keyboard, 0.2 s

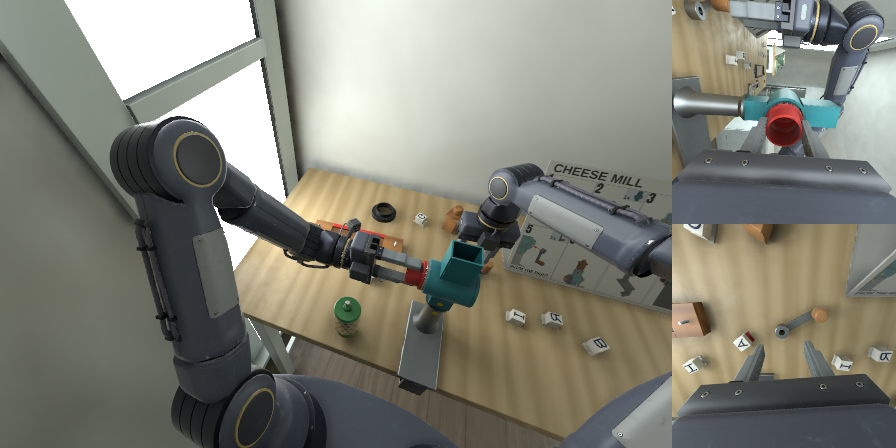R 330 541 390, 0 100 0, 96 0 -27, 56. L 147 451 285, 94 0 -34, 0 -100 0, 46. Base. Camera 1521, 0 74 67, 100 0 0

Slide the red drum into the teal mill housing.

L> d8 r1 s3 x10
